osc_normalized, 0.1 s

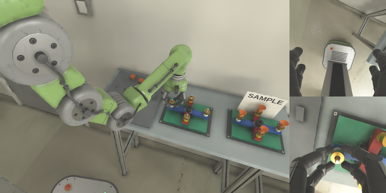R 414 -473 72, -1 1 -100, 11 -99 -1, 14, tips 18 -15 147, 18 15 147, -18 14 147, -18 -14 147. L 416 94 168, 0 0 -100, 17 -98 0, 126, tips 18 74 147, 18 -74 147, -18 -74 147, -18 74 147. Base. Camera -157 -431 721, 67 10 -74, 15 -99 0

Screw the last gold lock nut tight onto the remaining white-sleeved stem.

[0.001, -0.003, -0.002, 0.001, -0.001, -0.061, 0.75, 0.000, 0.000, 0.000, 0.000, -0.006, -0.002, 0.000, 0.000, 0.000, 0.000, 0.000, 0.000, 0.000, 0.000, 0.000, 0.000, 0.000, 0.000, -1.00, 0.000, 0.000, 0.000, 0.000, 0.000, 0.000, 0.000, 0.000, 0.000, 0.000, 0.000, 0.000, 0.000, 0.000, 0.000]
